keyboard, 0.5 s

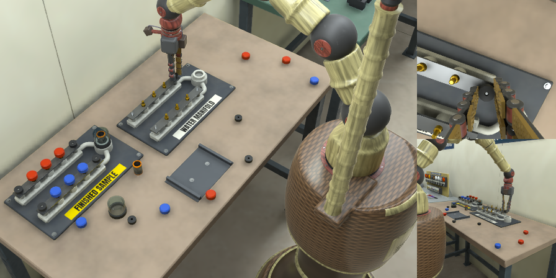R -124 1336 1462, 0 100 0, 23 0 97, 24. Base. Camera 2297, 0 76 66, 100 0 0

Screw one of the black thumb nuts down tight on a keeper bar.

> e10 z10
